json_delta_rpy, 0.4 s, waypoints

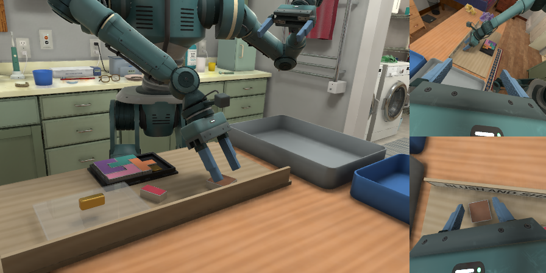R 567 70 54, 43 38 -82, 66 -75 0, 65. L 299 294 330, 50 -69 -53, -80 -60 2, 110. Base. Camera 1179 -150 355, -91 25 -33, 25 97 5

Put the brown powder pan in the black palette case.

{"right": {"position": {"x": -0.9, "y": -0.7, "z": -17.9}, "grip": 0.41}, "left": {"position": {"x": 0.0, "y": -0.1, "z": 0.1}}}
